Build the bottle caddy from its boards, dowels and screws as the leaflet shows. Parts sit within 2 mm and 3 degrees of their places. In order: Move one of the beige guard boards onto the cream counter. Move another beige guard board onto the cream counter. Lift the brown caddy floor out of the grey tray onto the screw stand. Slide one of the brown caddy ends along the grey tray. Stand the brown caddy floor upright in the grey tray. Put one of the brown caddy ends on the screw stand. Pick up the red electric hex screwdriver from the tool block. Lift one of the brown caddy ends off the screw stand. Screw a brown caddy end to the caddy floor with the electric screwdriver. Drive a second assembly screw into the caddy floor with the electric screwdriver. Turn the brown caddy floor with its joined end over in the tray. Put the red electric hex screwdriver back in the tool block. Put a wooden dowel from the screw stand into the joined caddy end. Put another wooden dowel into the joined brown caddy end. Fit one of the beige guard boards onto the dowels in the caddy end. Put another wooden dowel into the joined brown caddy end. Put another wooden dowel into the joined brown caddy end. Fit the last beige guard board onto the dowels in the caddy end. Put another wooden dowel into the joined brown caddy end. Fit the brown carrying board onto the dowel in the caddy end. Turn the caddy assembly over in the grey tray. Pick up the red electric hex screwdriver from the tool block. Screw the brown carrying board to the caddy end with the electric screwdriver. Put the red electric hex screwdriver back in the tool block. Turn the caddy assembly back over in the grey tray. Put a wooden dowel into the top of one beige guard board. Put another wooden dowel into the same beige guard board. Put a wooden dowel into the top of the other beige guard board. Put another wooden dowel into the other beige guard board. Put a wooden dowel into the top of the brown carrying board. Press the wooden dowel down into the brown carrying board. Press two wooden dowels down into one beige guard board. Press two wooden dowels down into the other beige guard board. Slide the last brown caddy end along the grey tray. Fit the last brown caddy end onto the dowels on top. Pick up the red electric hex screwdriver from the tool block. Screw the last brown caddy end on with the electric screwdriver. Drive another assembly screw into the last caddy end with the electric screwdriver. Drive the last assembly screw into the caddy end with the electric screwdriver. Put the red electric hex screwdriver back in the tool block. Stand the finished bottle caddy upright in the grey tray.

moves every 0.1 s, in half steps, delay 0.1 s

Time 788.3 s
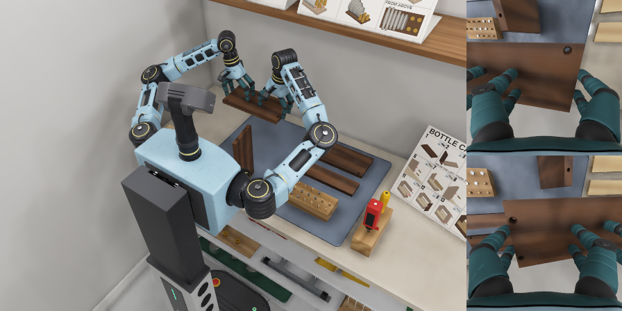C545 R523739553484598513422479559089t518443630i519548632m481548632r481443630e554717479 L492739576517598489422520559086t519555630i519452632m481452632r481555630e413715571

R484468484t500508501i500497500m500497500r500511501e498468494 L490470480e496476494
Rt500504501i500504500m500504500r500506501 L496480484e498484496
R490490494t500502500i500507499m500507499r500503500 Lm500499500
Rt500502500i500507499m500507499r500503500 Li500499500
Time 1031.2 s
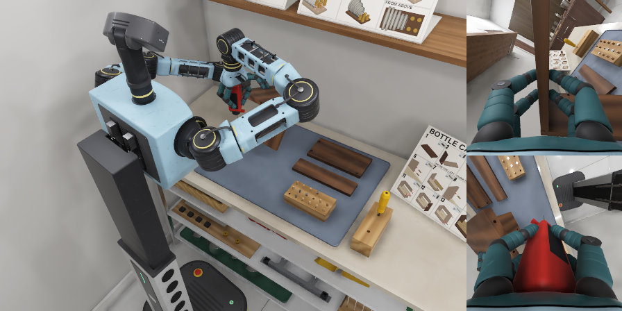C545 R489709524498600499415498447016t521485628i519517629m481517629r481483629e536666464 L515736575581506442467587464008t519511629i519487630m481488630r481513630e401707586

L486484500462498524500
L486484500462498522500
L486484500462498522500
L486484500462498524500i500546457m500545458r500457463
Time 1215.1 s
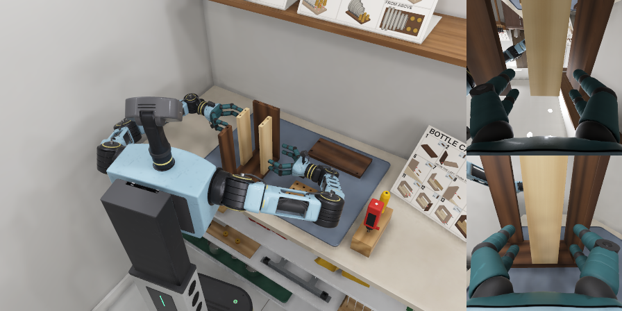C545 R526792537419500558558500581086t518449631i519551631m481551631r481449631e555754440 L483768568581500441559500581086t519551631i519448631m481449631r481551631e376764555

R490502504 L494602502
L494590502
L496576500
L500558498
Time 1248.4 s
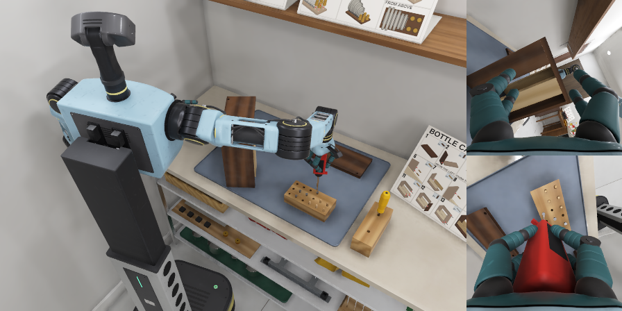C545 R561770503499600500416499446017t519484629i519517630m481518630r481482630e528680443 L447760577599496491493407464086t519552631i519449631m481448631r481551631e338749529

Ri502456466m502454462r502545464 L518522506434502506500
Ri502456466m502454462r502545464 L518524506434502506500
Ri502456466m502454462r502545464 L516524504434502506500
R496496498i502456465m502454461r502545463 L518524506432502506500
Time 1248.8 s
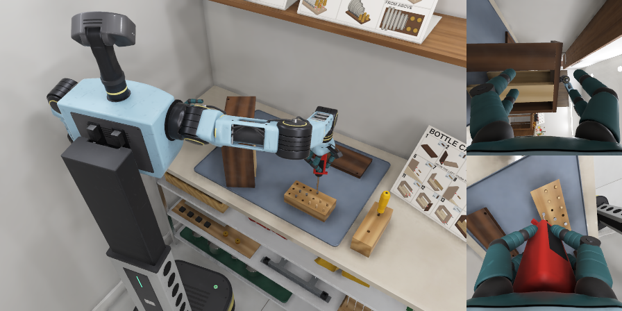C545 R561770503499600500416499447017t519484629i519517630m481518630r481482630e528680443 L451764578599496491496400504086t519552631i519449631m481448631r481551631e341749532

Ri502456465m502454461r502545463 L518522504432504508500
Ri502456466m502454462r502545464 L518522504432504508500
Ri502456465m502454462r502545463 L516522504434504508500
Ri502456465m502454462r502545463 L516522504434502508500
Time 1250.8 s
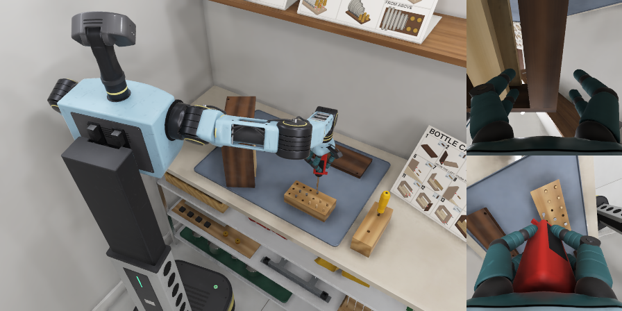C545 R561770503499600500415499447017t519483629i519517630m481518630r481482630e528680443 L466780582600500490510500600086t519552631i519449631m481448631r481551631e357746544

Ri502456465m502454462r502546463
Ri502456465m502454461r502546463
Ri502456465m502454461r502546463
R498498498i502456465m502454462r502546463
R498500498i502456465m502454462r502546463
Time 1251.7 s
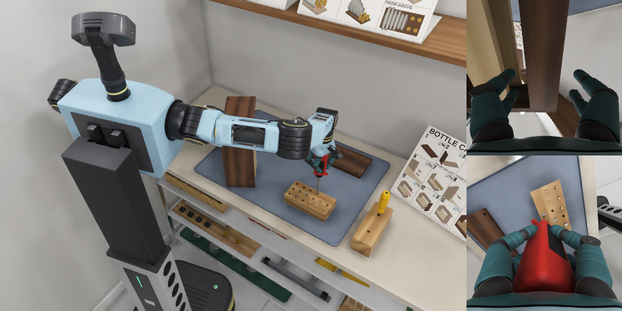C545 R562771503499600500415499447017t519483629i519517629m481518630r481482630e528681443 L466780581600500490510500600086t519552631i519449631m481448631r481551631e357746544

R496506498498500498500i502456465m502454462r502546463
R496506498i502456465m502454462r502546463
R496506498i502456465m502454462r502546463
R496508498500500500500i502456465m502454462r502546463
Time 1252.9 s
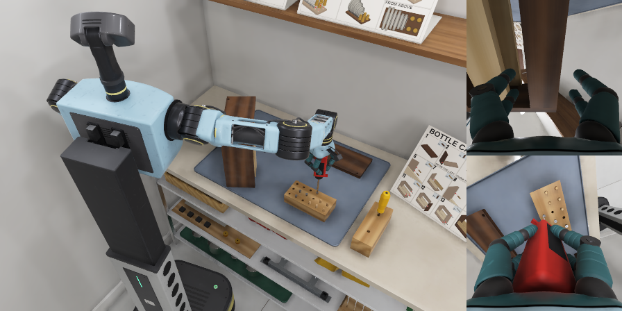C545 R562773502499600499416499446017t519483629i519516629m481518630r481482630e529682444 L466780581600500490510500600086t519552631i519449631m481448631r481551631e357746544

R496446498i502457466m502455462r502546463
R494436498i502457466m502455462r502546463
R496436498i502457466m502455462r502546463
R496442498t498528486i502457466m502455462r502546463
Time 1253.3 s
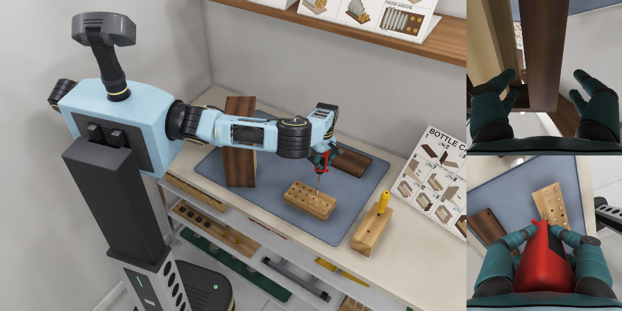C545 R562765502500600499415499447017t519483629i519516629m481518630r481482630e528678442 L466780581600500490510500600086t519552631i519449631m481448631r481551631e357746544

R498454500i502457466m502455462r502546463
R498470500i502457466m502455462r502546463
Ri502457466m502455462r502546463
Ri502457466m502455462r502546463
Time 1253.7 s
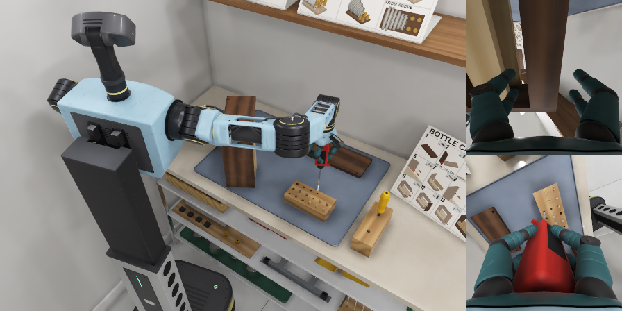C545 R562758502500600499415499447017t519483629i519516629m481518630r481482630e526676440 L466780581600500490510500600086t519552631i519449631m481448631r481551631e357746544

Ri502457466m502455462r502546463
Ri502457466m502455462r502546463
R496496500i502457466m502455462r502546463
R488490516504496500500i502457466m502455462r502546463
R478482538510492500500i502457466m502455462r502546463
R464472562516486500500i502457466m502455462r502546463
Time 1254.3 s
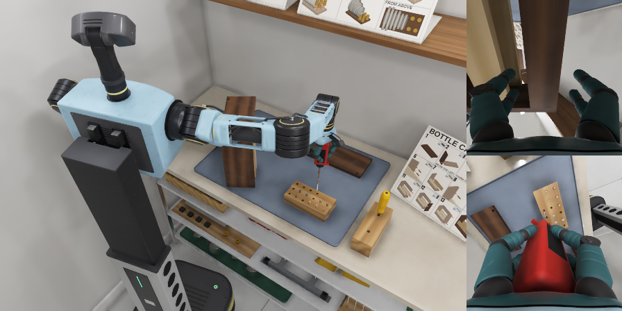C545 R561757504499600500416500446017t519483629i519516629m481518630r481482630e527676440 L466780581600500490510500600086t519552631i519449631m481448631r481551631e357746544

R455464580522484498500i502457466m502455462r502546463
R447456596526480498500i502457466m502455462r502546463
R439450608528478498500i502457466m502455462r502546463
R433440612530474496500i503457466m502455462r502546463
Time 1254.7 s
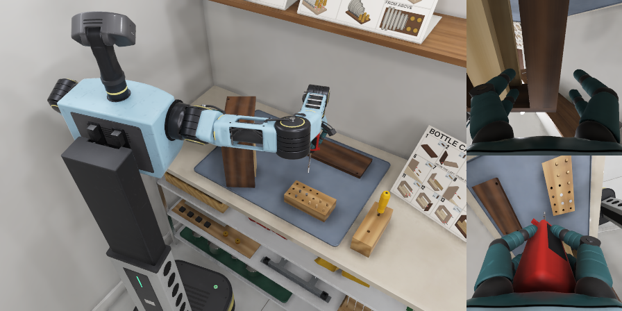C545 R554752518499599513422508438017t519483629i519516629m481518630r481482630e527677441 L466780581600500490510500600086t519552631i519449631m481448631r481551631e357746544

R429430613532472496500i503457466m502455462r502546463
R425422609532472494500i503457466m502455462r502546463
R423416605532472492500i503457466m502455462r502546463
R421412599532472492500i503457466m502455462r502546463
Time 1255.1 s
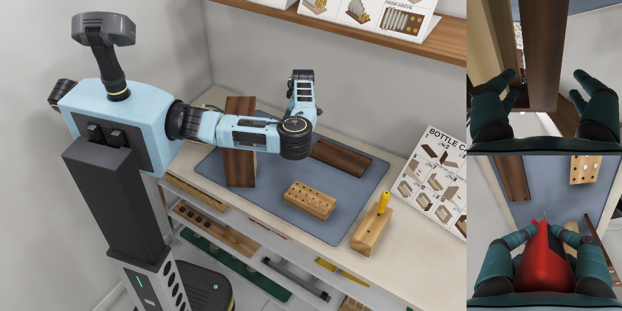C545 R542740538499595530433522429017t519483629i519516629m481518630r481482630e529682445 L466780582600500490510500600086t519552631i519449631m481448631r481551631e357746544

R419408593532472492500i503457466m502455462r502546463
R415404587530472494500i503457466m502455462r502546463
R409404581528472494500i503457466m502454462r502546463e512530560
R405404577524472496500i503457466m502454462r502546463e511530572
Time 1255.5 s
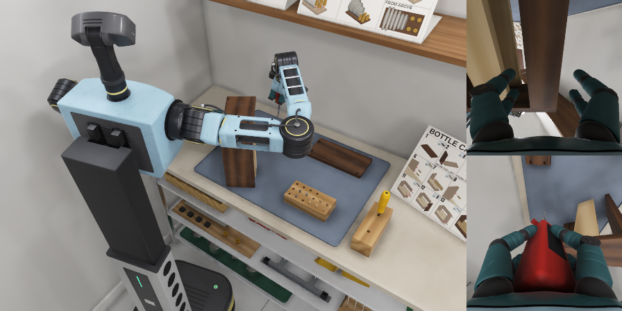C545 R529725555497589546447538424017t519483629i519516629m481518630r481482630e531688452 L466780581600500490510500600086t519552631i519449631m481448631r481551631e357746543

R401406575520472498500i503457466m502454462r502546463e507530590
R395410573514472502500i503457466m502455462r502546463
R391416571506472506500i503457466m502455462r502546463
R383424569496472510500i503457466m502455462r502546463
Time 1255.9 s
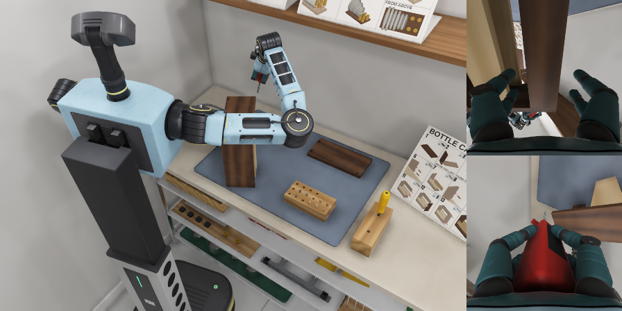C545 R512709568489583554460546421017t519483629i519516629m481518630r481482630e532693467 L466780581600500491509500600086t519552631i519449631m481448631r481551631e357746543

R376428565486472512500i503457466m502454462r502546463
R368434559474470508500i503457466m502454462r502546463
R364440551464470500500i503457466m502454462r502546463
R384458541456474488500i503457466m502455462r502546462e423426643 Le504500502
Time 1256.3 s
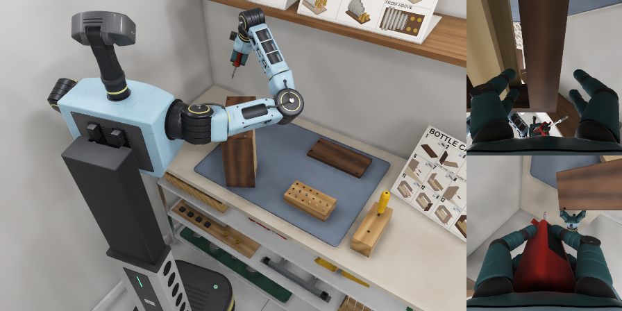C545 R491698579475587542472535411017t519483629i519516629m481518630r481482630e528693493 L466780582600500491509500600086t519552631i519449631m481448631r481551631e357746543

R412476529454482474500i503457466m502455462r502546462e423408611
R450490514456490466500i503457466m502455462r502546462e433406574
R480496504462494464500i503457466m502455462r502546462e442414548
R500508498470498468500i503457466m502455462r502546462e454434532
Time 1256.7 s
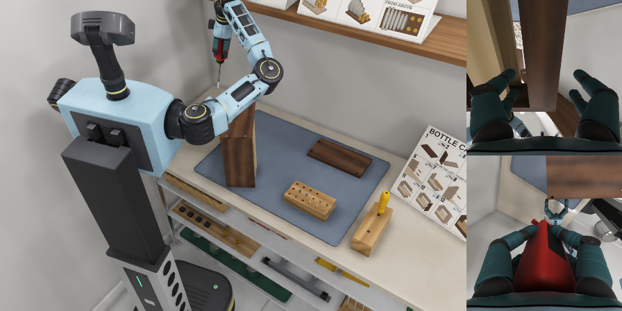C545 R477695584486598514486512402017t519483629i519516629m481518630r481482630e515680514 L465780582600500490510500600086t519552631i519449631m481448631r481551631e357746543

R506522498478500474500i503457466m502455462r502546462e468456518
R506530498488500484500i503457466m502455462r502546462e484480510
R502532498494500492500i503457466m502455462r502546462e496490500
R500522496i503457466m502455462r503546462
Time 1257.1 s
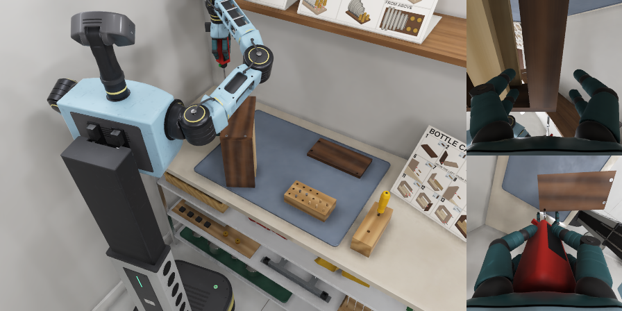C545 R478699584500600501487501401017t519483629i519516629m481518630r481482630e509671518 L466780582600500490510500600086t519552631i519449631m481448631r481551631e357746543

R498512496i503457466m502455462r503546462
Ri503457466m502455462r503546462
Ri503457466m502455462r503546462
Ri503457466m503455462r503546462
Ri503457466m503455462r503546462
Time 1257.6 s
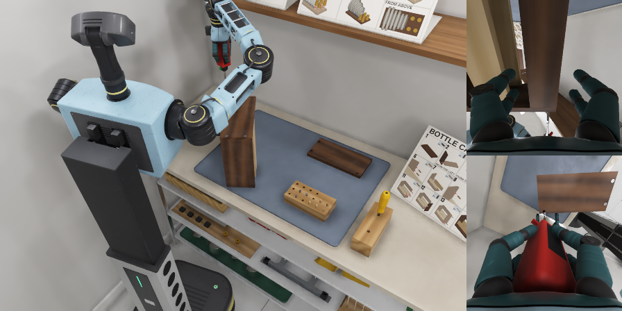C545 R478701584500600500487500401017t519483629i519516629m481518630r481482630e509670517 L466780582600500490510500600086t519552631i519449631m481448631r481551631e357746543

Ri503457466m503455462r503546462
Ri503457466m503455462r503546462
R500496494i503457466m503455462r503546462
Ri503457466m503455462r503546462
Ri503457466m503455462r503546462
Ri503457466m503455462r503546462
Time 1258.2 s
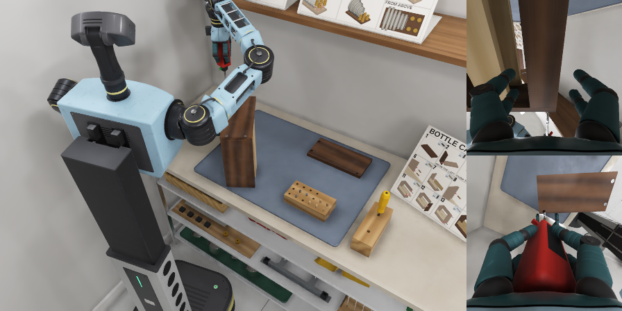C545 R479701583500600500487500401017t519483629i519516629m481518630r481482630e509671517 L466780582600500490510500600086t519552631i519449631m481448631r481551631e357746543

Ri503457466m503455462r503546462
Ri503457466m503455462r503546462
Ri503457466m503455462r503546462
R498498498i503457466m503455462r503546462 L506498496
R500502498i503457466m503455462r503546462 L520498494
R502508500502500498500i503457466m503455462r503546462e500494498 L536498492
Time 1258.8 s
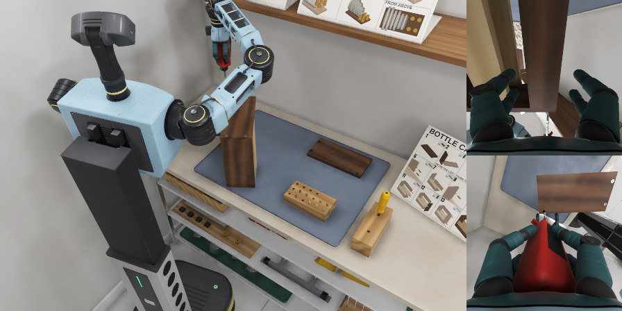C545 R479701584500600500487500401017t519483629i519516629m481518630r481482630e509671517 L466780581600500490510500600086t519552631i519449631m481448631r481551631e357746543

R502512498i503457466m503455462r503546462e502492496 L546498492
R502512498i503457466m503455462r503546462e502492496 L546496492
R500512496i503457466m503455462r503546462e502498498 L540496492
R498512496i503457466m503455462r503546462 L530498494t500489501i500509500m500508500r500491500
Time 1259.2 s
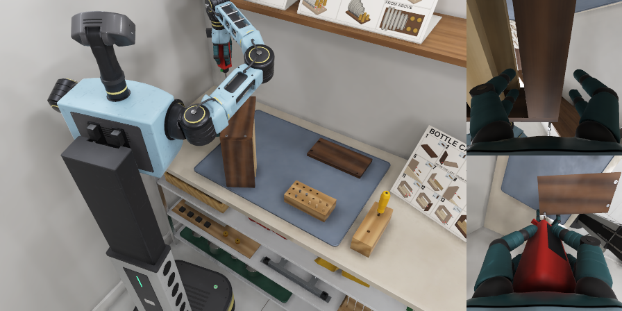C545 R479704584501600501487501401017t519483629i519516629m481518630r481482630e510670516 L474780581600500490510500600086t519552631i519449631m481448631r481551631e364745544

R496512498i503457466m503455462r503546462 L516498496t500487501i500511500m500511500r500488500
R496512498i503457466m503455462r503546462 Lt500487500i500511500m500511500r500488500
Ri503457466m503455462r503546462 Lt500490500i500511500m500511500r500488500
Ri503457466m503455462r503546462 Lt500500499i500500499m500500499r500499500
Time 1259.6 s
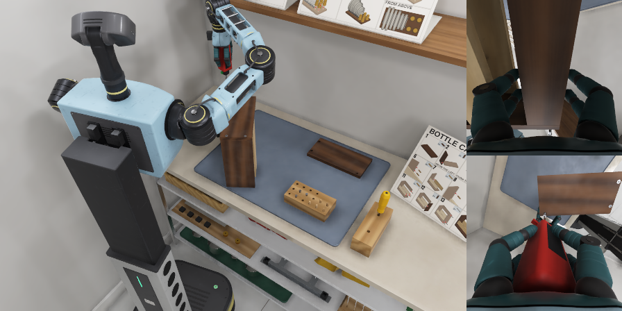C545 R479707584501600501487501401017t519483629i519516629m481518630r481482630e511670516 L477780580600500490510500600067t519540631i519457631m481457631r481541631e368745544

Ri503457466m503455462r503546462 Lt500488499i500520498m500519498r500482498
Ri503457466m503455462r503546462 Lt500472494i500543488m500542489r500459488
Ri503457466m503455462r503546462 Lt500459486i500559473m500559474r500442472
Ri503457466m503455462r503546462
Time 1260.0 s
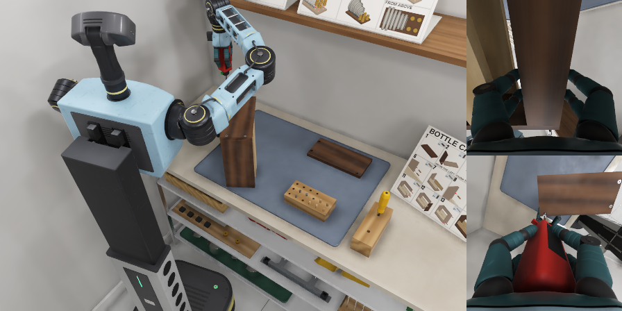C545 R479707584501600501487501401017t519483629i519516629m481518630r481482630e511671516 L477780580600500490510500600063t519539631i519459631m481459631r481539631e368745544

Ri503457466m503455462r503546462
Ri503457466m503455462r503546462 Li500558473
Ri503457466m503455462r503546462
Ri503457466m503455462r503546462
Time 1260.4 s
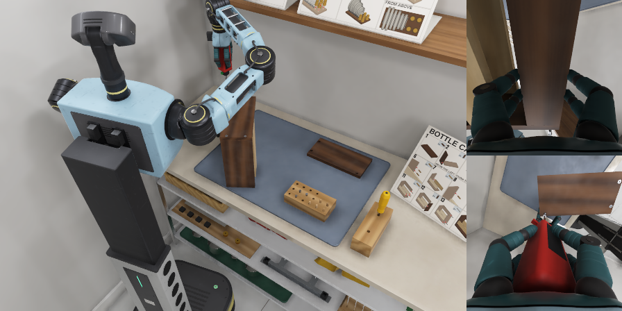C545 R479707584501600501487501401017t519483629i519516629m481518630r481482630e511671516 L477780580600500490510500600062t519538630i519459631m481459631r481538631e368745544

Ri503457466m503455462r503546462
Ri503457466m503455462r503546462
Ri503457466m503455462r503546462
Ri503457466m503455462r503546462
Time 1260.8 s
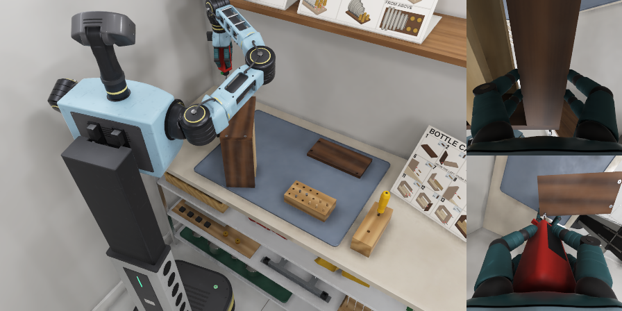C545 R479707584501600501487501401017t519483629i519516629m481518630r481482630e511671516 L477780580600500490510500600062t519538630i519459631m481459631r481538631e368745544

Ri503457467m503455462r503546462
Ri503457467m503455462r503546462
Ri503457467m503455462r503546462
R498500496i503457466m503455462r503546462
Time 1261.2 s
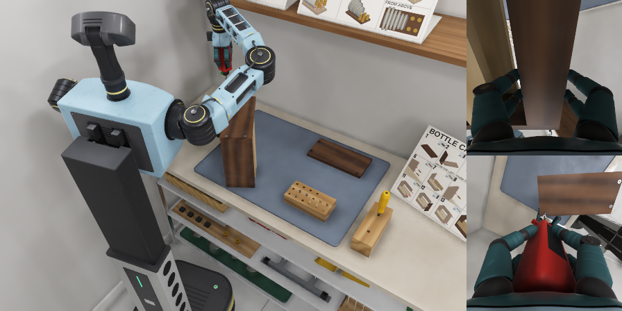C545 R479707584501600501487501401017t519483629i519516629m481518630r481482630e511671516 L477780580600500490510500600062t519538630i519459631m481459631r481538631e368745544

R498506496i503457467m503455462r503546462
R498512498i503457467m503455462r503546462
R498514498i503457467m503455462r503546462
R498518498i503457466m503455462r503546461
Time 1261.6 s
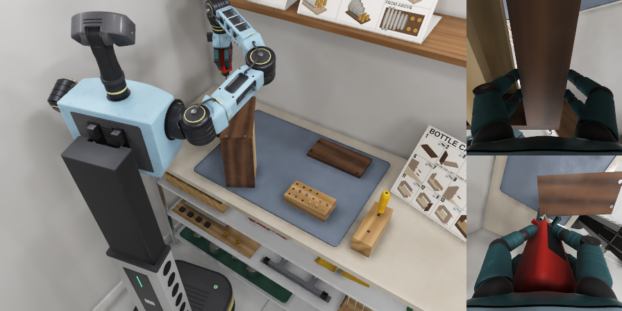C545 R479708584501600501487501401017t519483629i519516629m481518630r481482630e511671516 L477780580600500490510500600062t519538630i519459631m481459631r481538631e368745544

R498520498i503457466m503455462r503546461
Ri503457467m503455463r503546462
R500520500498502500500t500531480i500457466m500455465r500545465
R500522500
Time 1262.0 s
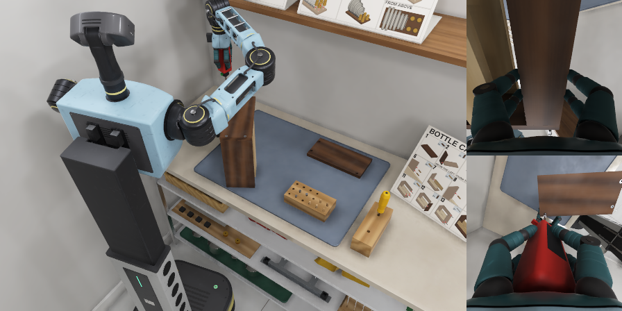C545 R479708584501600502488502401017t519483629i519516629m481517629r481482630e511671516 L477780580600500490510500600062t519538630i519459631m481459631r481538631e368744544

hold
hold
R502520500
R502520500
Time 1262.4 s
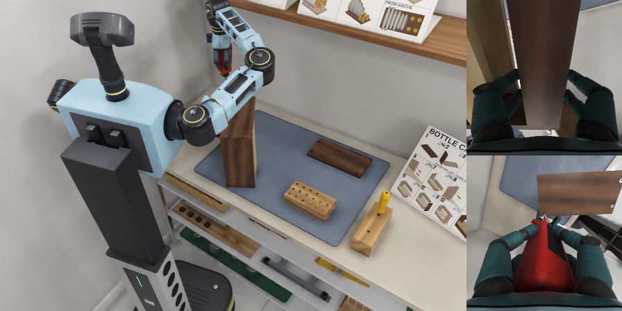C545 R479709584500600501487501401016t520484628i519516629m481517629r481482630e511672516 L477780580600500490510500600062t519538630i519459631m481459631r481538631e369744544

R500520498
R500520498
R500520498
R502520500
